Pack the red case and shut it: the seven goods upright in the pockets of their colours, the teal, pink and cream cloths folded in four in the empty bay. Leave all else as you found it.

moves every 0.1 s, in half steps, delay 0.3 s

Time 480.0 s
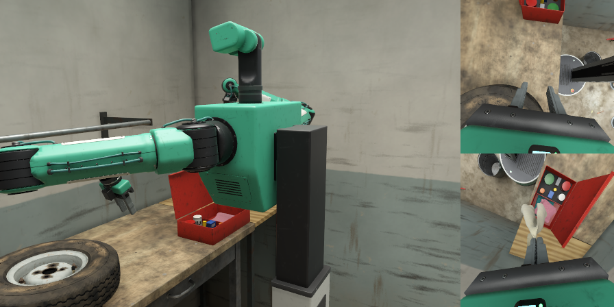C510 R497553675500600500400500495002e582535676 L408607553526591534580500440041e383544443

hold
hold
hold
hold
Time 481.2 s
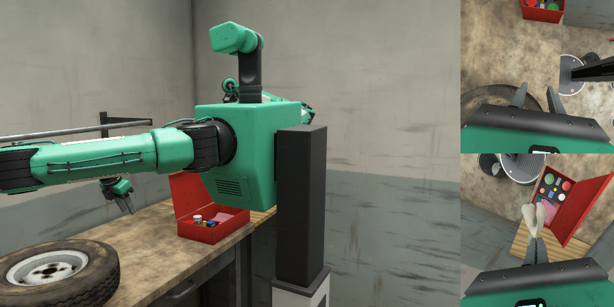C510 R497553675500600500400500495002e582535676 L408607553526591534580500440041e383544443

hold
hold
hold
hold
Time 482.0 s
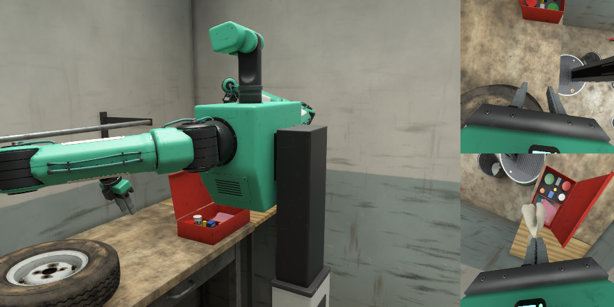C510 R497553675500600500400500495002e582535676 L408607553526591534580500440041e383544443

hold
hold
hold
hold
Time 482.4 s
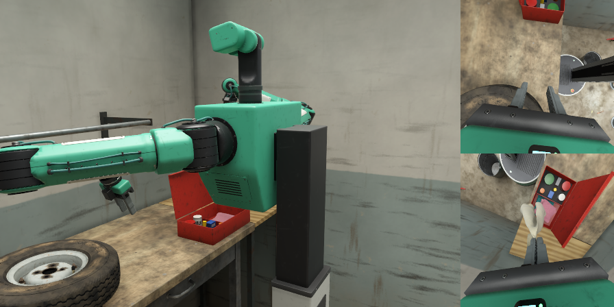C510 R497553675500600500400500495002e582535676 L408607553526591534580500440041e383544443

hold
hold
hold
hold
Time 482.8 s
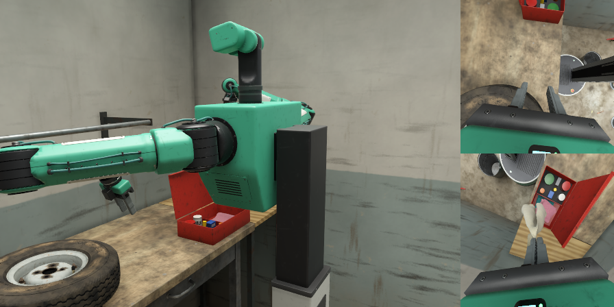C510 R497553675500600500400500495002e582535676 L408607553526591534580500440041e383544443

hold
hold
hold
hold
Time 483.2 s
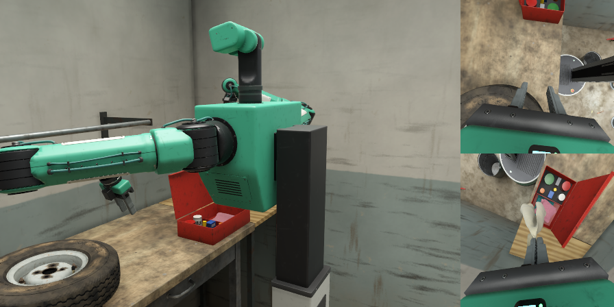C510 R497553675500600500400500495002e582535676 L408607553526591534580500440041e383544443

hold
hold
hold
hold
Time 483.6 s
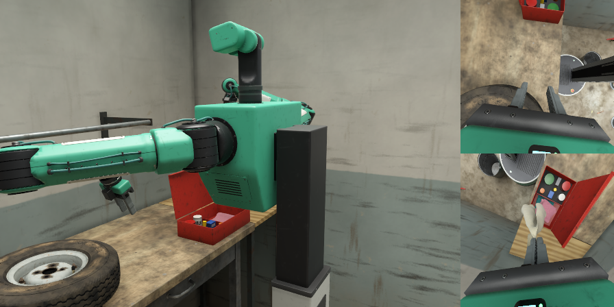C510 R497553675500600500400500495002e582535676 L408607553526591534580500440041e383544443

hold
hold
hold
hold
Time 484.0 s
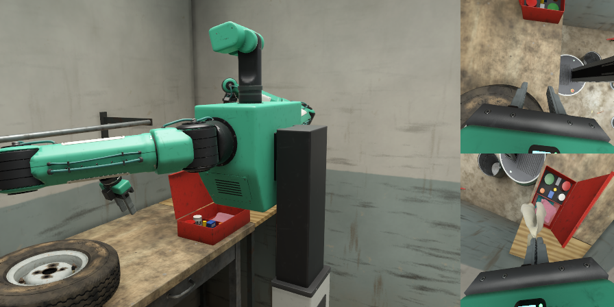C510 R497553675500600500400500495002e582535676 L408607553526591534580500440041e383544443

hold
hold
hold
hold
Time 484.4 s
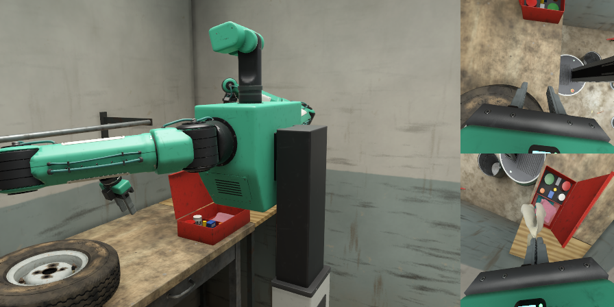C510 R497553675500600500400500495002e582535676 L408607553526591534580500440041e383544443

hold
hold
hold
hold
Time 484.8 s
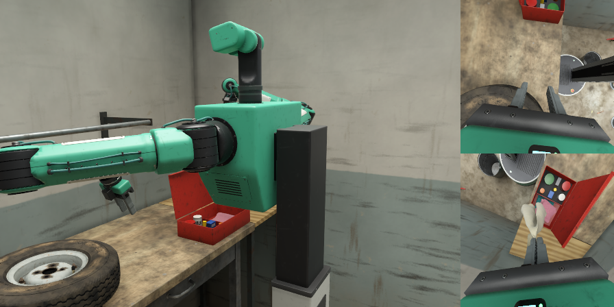C510 R497553675500600500400500495002e582535676 L408607553526591534580500440041e383544443

hold
hold
hold
hold
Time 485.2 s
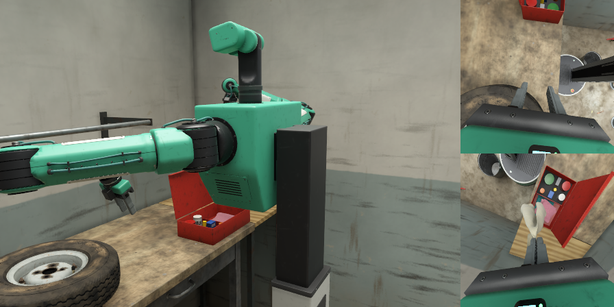C510 R497553675500600500400500495002e582535676 L408607553526591534580500440041e383544443

hold
R493498484502492501500 L504500498504500498500
R481500469502484501500 L506502499508500493497
R471500456503474500500 L507504501513500490500
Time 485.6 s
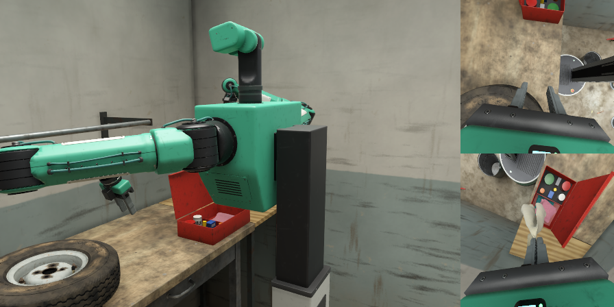C510 R497553675500600500400500495002e582535676 L408607553526591534580500440041e383544443

R464500446502468501500 L507506501517500488500
R461502440502466501500 L510506500517500488500
R461502440502466501500 L512506502516500487500
R461502443503466503500 L512506502516500487500
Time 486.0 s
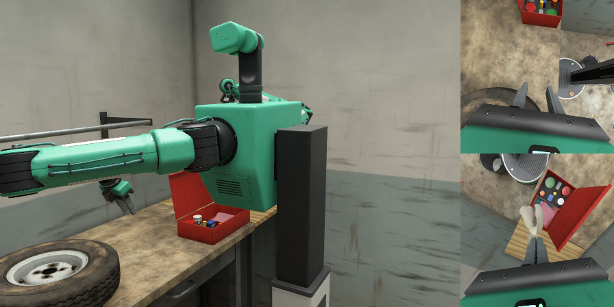C510 R493553670500600501401500484002e579535678 L409608553529588538580500440038e384545440

R461502443503466503500 L510504503517500488497
R463504444502464501500e442490512 L510504503517500488500
R461504446502464501500 L512506502518500487500
R463504450503466503500 L512506502518500487500
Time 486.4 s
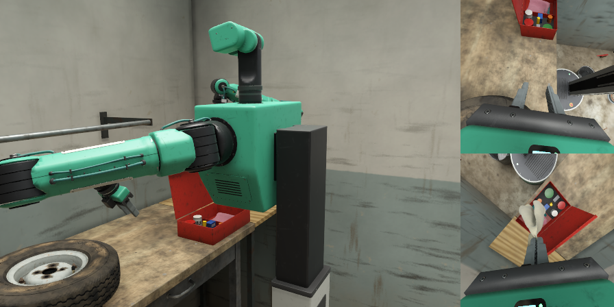C510 R484554657498600503409500459002e568534681 L411609554537579549580500440038e386550435

R467504455502466504500 L509504502516500487500
R468504456500466503500 L510504503516500487500
R470506458500466503500 L513504503517500488497
R469506459502464504500 L512504502517500488500
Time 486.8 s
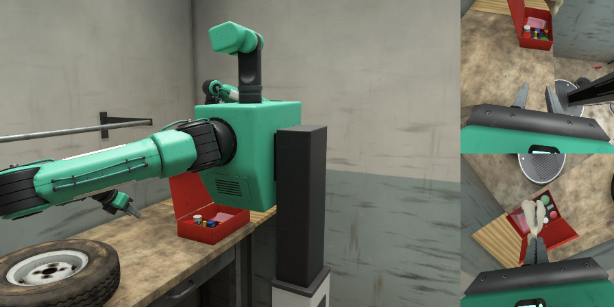C510 R477555647497600504421500439002e556532683 L413611555544569558580500439035e389554431

R467506458502464504500 L510504503517500488500
R466504457502466504500 L510504503516500487500
R467506458502466504500e450496498 L510504500516500487500
R467506458500466503500 L510504500517500488500
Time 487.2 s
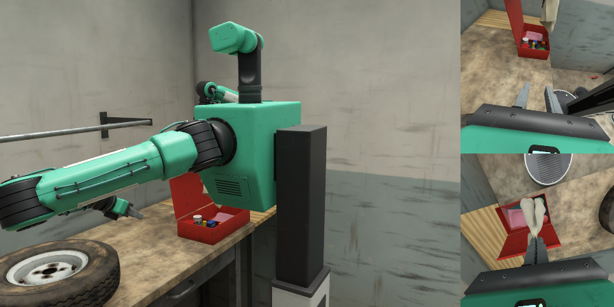C510 R469557637493600504442499418002e545533684 L415612556550555566580500440032e392559429

R469506459500466503500 L512502502518500487497
R467506461502464504500 L510502503518500487500
R466506462502464504500 L510504503516500487500
R468506464499466504500 L512504502516500487500
